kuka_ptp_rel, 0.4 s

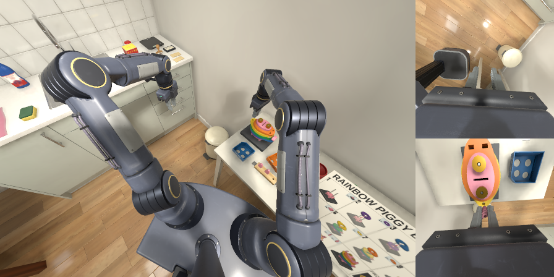R joints -29 67 -27 48 6 74 132, 625 -29 165, -1 -1 -100, -89 46 0, 12. L joints 34 25 21 86 -30 68 86, 470 401 219, 0 0 -100, 100 0 0, 29. Torso joints 590. Base. Camera 39 27 749, 49 19 -85, 37 -93 0

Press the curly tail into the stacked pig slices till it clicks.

R: PTP_REL {A1 0.57, A2 1.44, A3 0.14, A4 -0.15, A5 0.21, A6 -1.21, A7 0.25}
R: GRIP(0.4)
